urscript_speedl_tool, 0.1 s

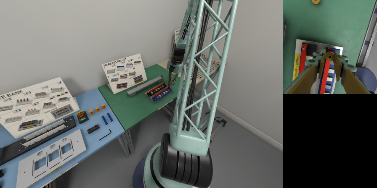R 288 634 755, 0 100 0, 66 0 -75, 23. Camera 717, 0 71 70, 100 0 0

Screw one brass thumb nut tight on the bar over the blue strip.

speedl(in_tool([0.008, -0.002, 0.013, 0.00, 0.00, 0.00]), a=5)
rq_move(233)
